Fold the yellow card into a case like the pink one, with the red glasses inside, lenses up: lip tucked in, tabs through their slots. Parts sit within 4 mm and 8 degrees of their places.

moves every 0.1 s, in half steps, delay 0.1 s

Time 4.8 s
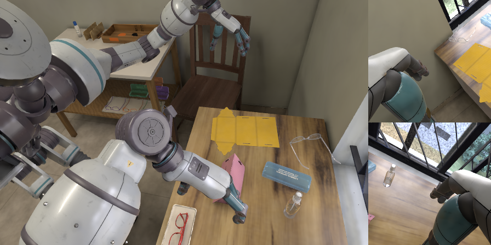C545 R500634316499600500591501459119t521486652i530630654m506630655e409609237 L531633489500600500409500541119t521513652i530370654m506370654e432652539

hold
Rt509505502i500504498m500501500
Rt546532501i502518492m500511498
Rt571569484i504529484m500528494
Rt560598459i506534476m500541485
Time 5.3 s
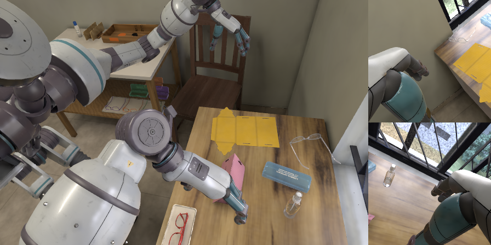C545 R500634316499600500591501459114t554505655i531642648m506638654e408609237 L531633489500600500409500541119t521513652i530370654m506370654e432652539

Rt511603443i506530473m501543476
Rt477574456i504519481m501523484
Rm500512488
Rt487510495i501505494m500506493
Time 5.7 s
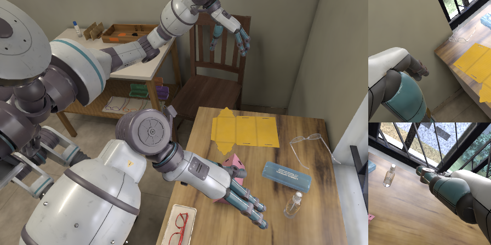C545 R500634316499600500591501459036t583622594i537672626m506684632e409609237 L531633489500600500409500541119t521513652i530370654m506370654e432652539

Rt493503499m500505495
Ri500504495 Li499500500m500502500
Ri500504495 Li497500500m500524498
Li494500500m500554482
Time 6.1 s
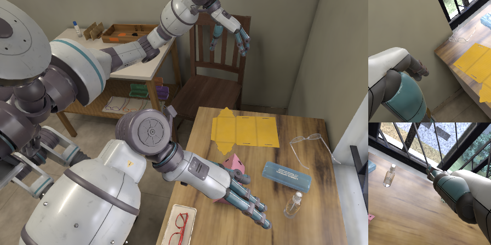C545 R500634316499600500591501459034t572628592i537674624m506690626e409609237 L531633489500600500409500541119t521514652i529370654m506372654e432652539

Li493500499m502565454
Ri500504495 Lm503545450
Lm502518466
hold
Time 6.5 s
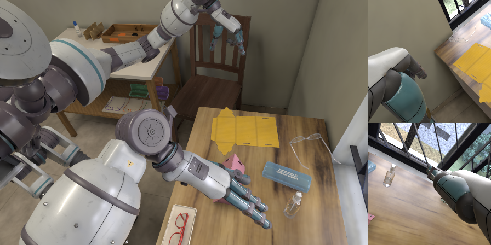C545 R500634316499600500591501459034t572628592i537676622m506690626e409609237 L531633489500600500409500541085t521514652i522374654m508443605e432652539

Lm500502492
Ri501502497 Lm500501494
Lm500500496
L502500499
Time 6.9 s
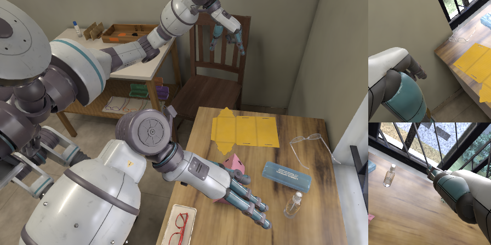C545 R500634316499600500591501459035t572628592i537676622m506690626e409609237 L531633489500600500409500541083t521514652i522374654m508446594e432652539

L504502495497500500500
L506502491
L507502487497500500500
L511502484496500501500e511506494
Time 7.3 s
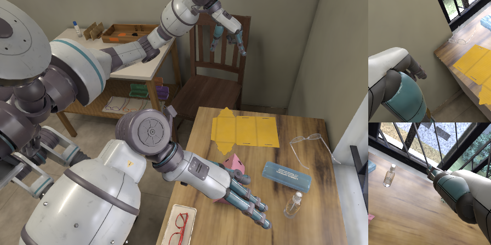C545 R500634316499600500591501459034t572628592i538675622m506690626e409609237 L532633488500600498409501541083t521514652i522374654m508446593e432652539

L513504480493500500500e513510490
L515504476492500499500e513510490
L517504472492500499500e511508491
L518506468490500500500e517506489
